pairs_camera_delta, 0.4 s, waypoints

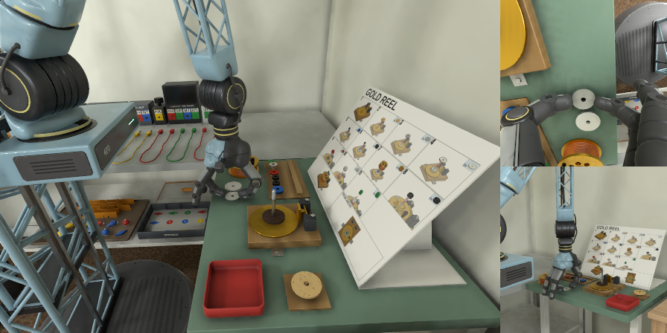R -49 80 723, 5 88 47, -98 -5 19, 33, tips 0 -30 158, 30 95 176, 0 27 160, -30 96 176. Camera 420, -4 -88 -47

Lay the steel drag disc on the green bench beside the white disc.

position x=+1 y=+3 z=+1 rotation rx=+0.0 ry=+0.2 rz=+0.0 grip=-15 thumb thumb_x=+0 thumb_y=+5 thumb_z=-2 index index_x=+0 index_y=+0 index_z=+0 middle middle_x=+0 middle_y=-7 middle_z=-2 ring ring_x=+0 ring_y=+0 ring_z=+0
